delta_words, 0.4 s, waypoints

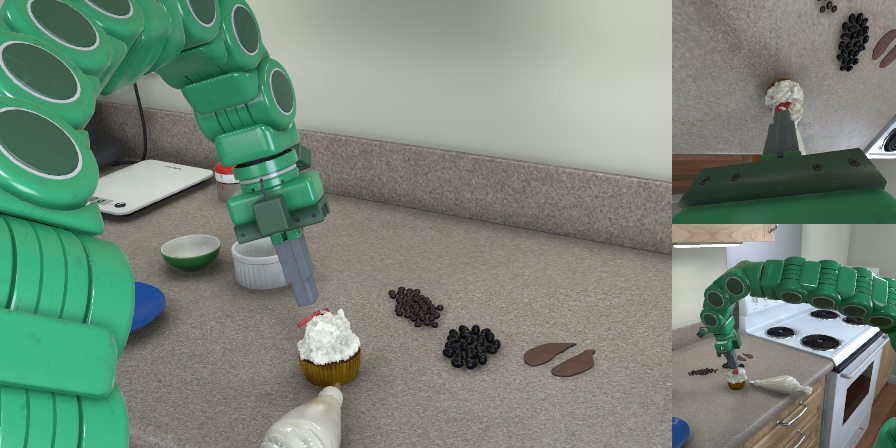R -71 502 1096, 22 96 -17, 97 -24 -10, 0. Camera 1517, -3 36 93, 100 8 0

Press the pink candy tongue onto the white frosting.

R down 2 near 1 tipaway 0 open 1
